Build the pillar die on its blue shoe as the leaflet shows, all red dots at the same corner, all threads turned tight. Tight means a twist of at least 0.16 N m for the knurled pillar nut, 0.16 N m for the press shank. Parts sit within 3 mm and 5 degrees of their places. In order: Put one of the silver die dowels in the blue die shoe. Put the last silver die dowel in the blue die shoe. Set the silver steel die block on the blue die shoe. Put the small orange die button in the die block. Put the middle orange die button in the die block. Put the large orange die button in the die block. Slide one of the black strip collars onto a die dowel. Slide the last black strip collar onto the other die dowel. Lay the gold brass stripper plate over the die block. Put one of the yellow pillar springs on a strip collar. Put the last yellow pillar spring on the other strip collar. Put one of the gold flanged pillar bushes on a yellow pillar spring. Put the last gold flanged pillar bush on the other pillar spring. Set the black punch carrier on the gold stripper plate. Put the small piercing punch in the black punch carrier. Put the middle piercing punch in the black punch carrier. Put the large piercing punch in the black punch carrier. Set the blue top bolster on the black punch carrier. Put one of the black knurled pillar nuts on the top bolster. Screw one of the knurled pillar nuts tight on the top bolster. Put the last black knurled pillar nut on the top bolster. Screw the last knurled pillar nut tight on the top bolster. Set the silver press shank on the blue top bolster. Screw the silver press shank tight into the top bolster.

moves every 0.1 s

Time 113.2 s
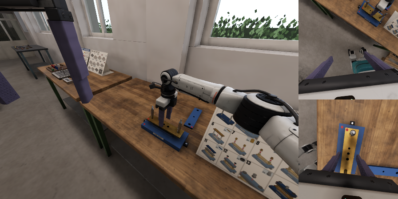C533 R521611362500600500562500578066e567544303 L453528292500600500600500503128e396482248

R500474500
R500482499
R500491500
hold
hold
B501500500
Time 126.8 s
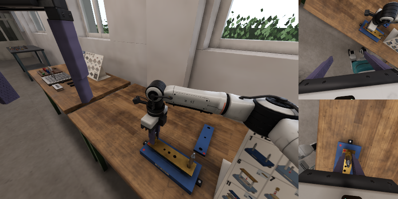C533 R505612333500600500557500582025e574546302 L453528292500600500600500503128e396482248

R500501500500500500509
hold
hold
R500494500
R500484500
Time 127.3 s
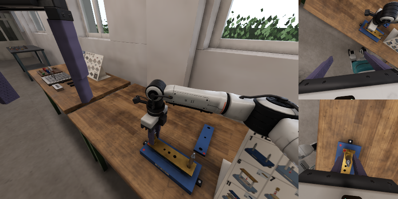C533 R505612332500600500557500582034e574546302 L453528292500600500600500503128e396482248

R500471500
R501459500
R505454500
R512456501
R522465501
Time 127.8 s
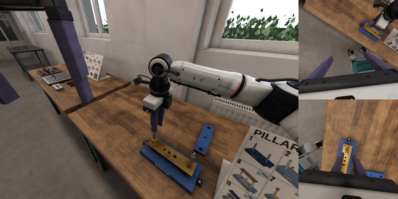C533 R508589333500600501557500582034e575536302 L453528292500600500600500503128e397482248

R531476501
R543488501
R554498501
R561504501
R564506501
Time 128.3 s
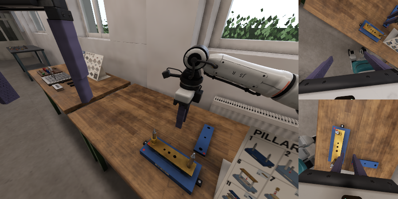C533 R536586334499600501557500582034e595534295 L453528292500600500600500503128e396482248

R564507500
R564507499
R564507497e537503469
R564507495e534501467
R563506493
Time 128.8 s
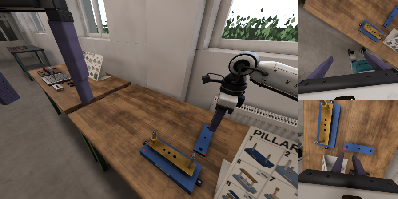C533 R571590332499600500557500582034e617538278 L453528292500600500600500503128e396482248

R563506491
R563506488
R563506486
R562507484
R561507483
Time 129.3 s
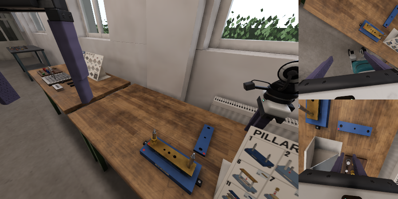C533 R605593325499600500557500582034e631540258 L453528292500600500600500503128e396482248

R561506481
R561506480
R559508480
R556511481
R547516484
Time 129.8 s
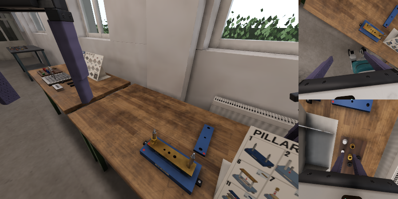C533 R634597316499600500557500582034e636541241 L453528292500600500600500503128e396482248

R534522488
R521525493
R510524497
R503519500500500499500
R500512500
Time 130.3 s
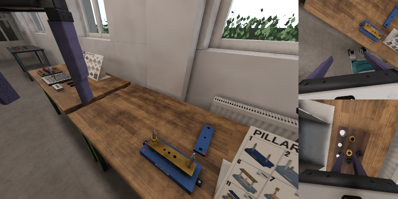C533 R645610312500600500557500582034e637542237 L453528292500600500600500503128e396482248

R499506500
R500503500
hold
hold
hold
R500507502
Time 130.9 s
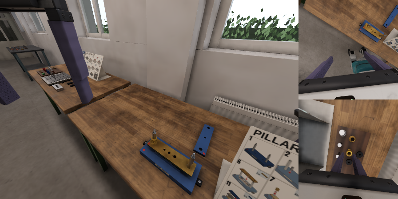C533 R645611312500600500557500582034e637542237 L453528292500600500600500503128e396482248

R501514504
R501518503
R500519501
R500517500
R500514500500500500466
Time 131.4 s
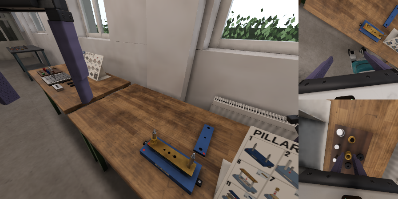C533 R645619313500600500557500582034e636544239 L453528292500600500600500503128e396482248

R500508500
hold
hold
R500498500
R500490501
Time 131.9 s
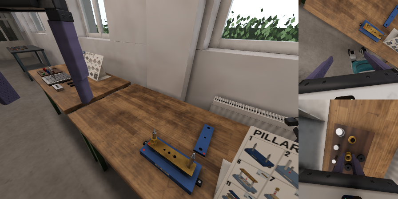C533 R645622313500600500557500582026e636544239 L453528292500600500600500503128e396482248

R499479501
R495468502
R490460504
R481462508
R471469513
